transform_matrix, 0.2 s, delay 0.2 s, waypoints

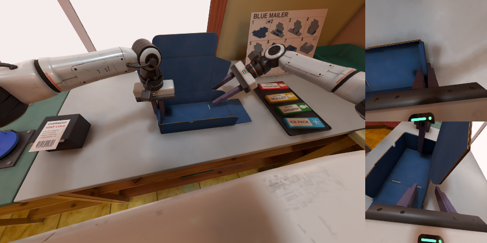R 525 -257 39, 9 75 -66, 100 -4 9, 61. L 481 -3 15, 1 0 -100, 9 100 0, 9. Base. Head -14 54. Camera 141 -17 427, 57 -14 -81, -23 -97 0
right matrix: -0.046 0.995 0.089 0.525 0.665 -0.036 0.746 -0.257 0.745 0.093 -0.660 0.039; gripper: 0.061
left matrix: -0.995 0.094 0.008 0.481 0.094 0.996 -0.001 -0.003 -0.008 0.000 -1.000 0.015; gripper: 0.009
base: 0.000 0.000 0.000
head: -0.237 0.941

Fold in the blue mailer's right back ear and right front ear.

right matrix: -0.268 0.960 -0.087 0.475 0.766 0.267 0.585 -0.297 0.585 0.090 -0.806 0.039; gripper: 0.128
left matrix: -0.995 0.097 -0.004 0.481 0.097 0.995 0.003 -0.003 0.004 0.003 -1.000 0.011; gripper: 0.000
base: 0.000 0.000 0.001
head: -0.239 0.941
